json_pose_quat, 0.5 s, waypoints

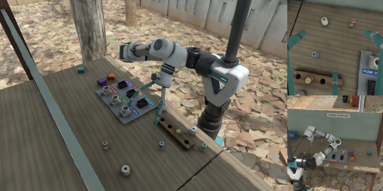R 541 -58 181, 58 10 -81, -25 -92 -30, 167, tips 0 -90 200, 78 45 200, -78 45 200. Base. Camera 897 378 775, -46 -60 -65, -80 60 1
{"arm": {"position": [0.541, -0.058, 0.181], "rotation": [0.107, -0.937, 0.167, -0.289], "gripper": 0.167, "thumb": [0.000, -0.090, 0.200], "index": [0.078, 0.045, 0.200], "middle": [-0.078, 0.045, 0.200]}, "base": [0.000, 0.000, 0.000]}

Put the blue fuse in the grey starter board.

{"arm": {"position": [0.534, -0.039, 0.163], "rotation": [0.128, -0.945, 0.102, -0.282], "gripper": 0.125, "thumb": [0.000, -0.067, 0.200], "index": [0.059, 0.034, 0.200], "middle": [-0.059, 0.034, 0.200]}}
